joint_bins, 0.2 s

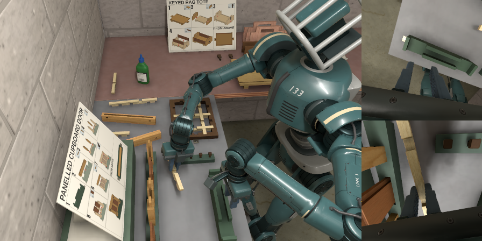R joints 63 10 -70 82 53 -94 151, 509 -2 917, 17 1 -98, -98 -5 -17, 14. L joints 89 62 -78 118 -86 100 -124, 394 262 1060, 0 0 -100, 0 -100 0, 32. Torso joints 440. Base. Camera 670 714 1871, -18 -70 -69, -97 25 1

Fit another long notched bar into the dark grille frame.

124 161 133 166 137 116 138 0 128 128 128 128 128 128 128 75 128 128 128 128
